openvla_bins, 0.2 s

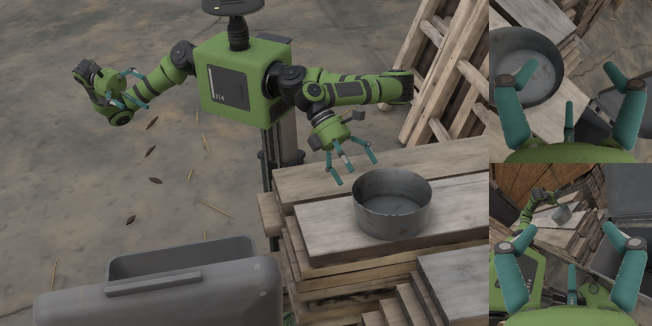R -300 -185 1817, 77 39 -50, -63 50 -59, 102. L 273 26 1566, 48 84 -25, -33 -9 -94, 102. Camera 2194, -10 -82 -57

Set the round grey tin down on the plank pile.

done
